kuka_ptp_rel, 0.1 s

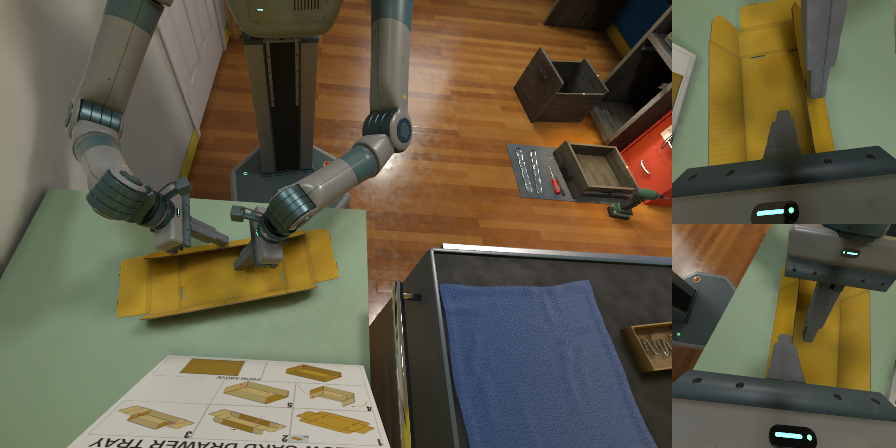R joints 30 36 -22 100 -107 98 -57, 566 -228 843, -2 51 -86, 100 3 -1, 0. L joints 48 -2 -57 72 -125 75 -34, 617 -195 799, 2 -51 -86, -100 -2 -2, 0. Torso joints 738. Base. Camera 963 -103 1583, -47 18 -87, 20 97 9

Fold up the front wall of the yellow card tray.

R: PTP_REL {A1 -0.48, A2 2.88, A3 0.25, A4 0.77, A5 2.42, A6 -0.70, A7 -0.46}
